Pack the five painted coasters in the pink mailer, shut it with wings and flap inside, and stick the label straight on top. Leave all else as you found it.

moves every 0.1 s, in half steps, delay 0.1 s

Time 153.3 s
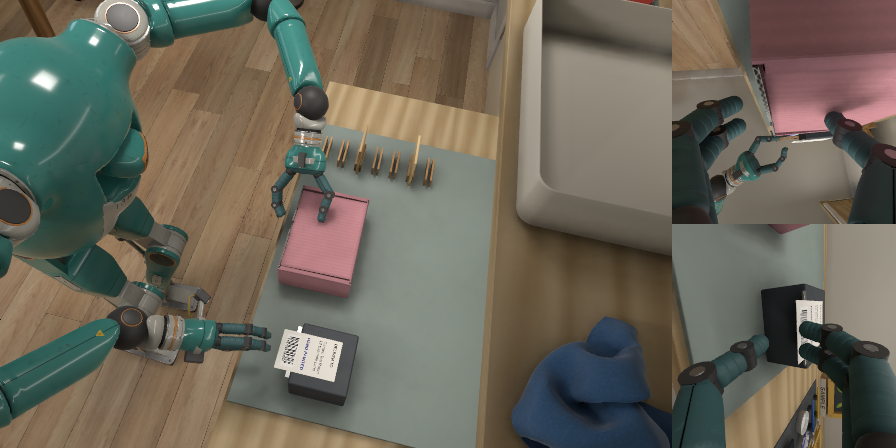C558 R478736328589546507546412490028t500477645i512522646m488521647e378673280 L495736403494568427597487479074t500547646i512455646m488456646e471686514

Lt500492500
hold
R500500500 Lt500491500
R510500499t500501500i500499500m500498500 L494504500
R525502494t500505499i500496499m500496499 L494494500
R537502492t500504500i500495500m500495500e524508503 L497480499
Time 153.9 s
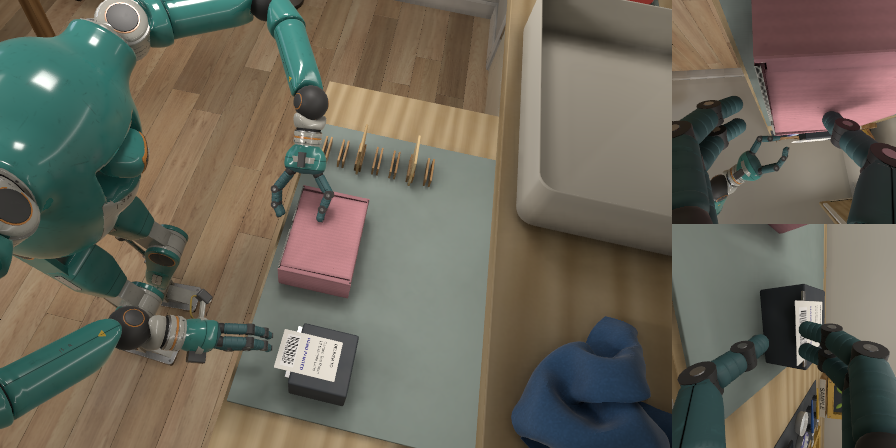C558 R481736328589546507546412490025t500478645i512521646m488520647e380674280 L494735403493569428597488479069t500542646i512455646m488456646e471685514

R541502491t500504500 L501466497t500496499
R537500492t500500501i500501500m500499500 L508460499t500492499i500509500m500509500
R529502493t500504499i500497499m500496499 L515466501t500487499i500512500m500512500
R522500495t500504500i500496500m500495500 L524470503501500502500t500488500i500512500m500512500
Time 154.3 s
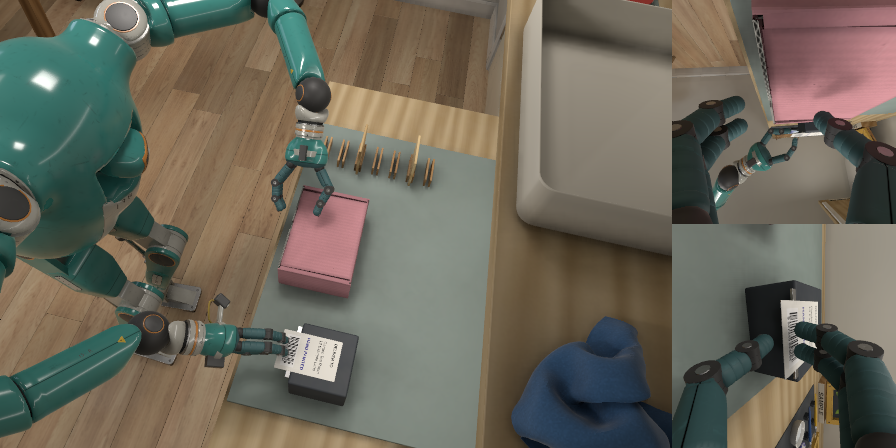C558 R489736326589546506546412490016t500483645i512517646m488515646e385676280 L497727403492569428597489479049t500530645i512463646m488464647e471682514

R512500498t500504500 L533476504t500489500i500512500m500512500
R504500499t500503501i500497501m500496501 L540480506t500496500i500512500m500512500
Rt500504500i500496500m500495500 L544482507t500496500i500512500m500512500
R500498500t500504500i500496500m500495500 L544482507t500499500i500501500m500501500
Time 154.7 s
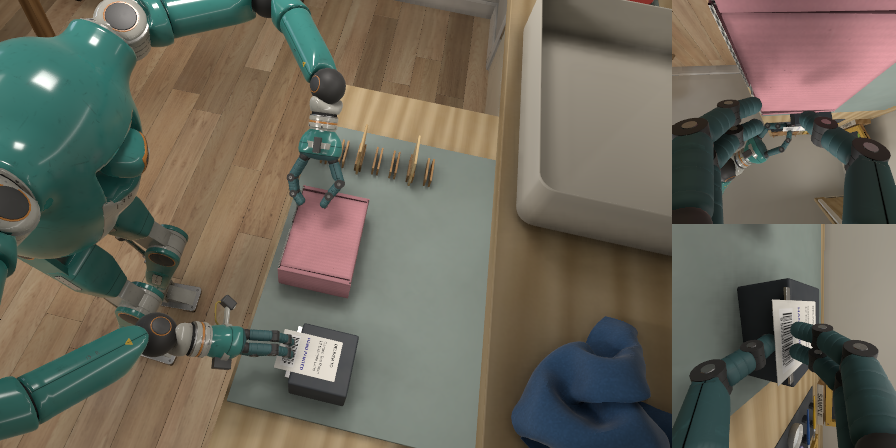C558 R490736326589546506546412490008t500487645i512513647m488511647e385677280 L504723404491569428597490479030t500523645i512475647m488476647e472682511

R500496500t500505500i500495500m500494500 L546482506t500494499i500501499m500501499
R500492500t500504500i500496500m500497499 L546482506501500502500t500500501i500502500m500501500
R500490500t500502500i500495500m500500499 L546484506t500497499i500505499m500505499
R500488500t500499500i500495500 L542484506t500500501i500502501m500502501
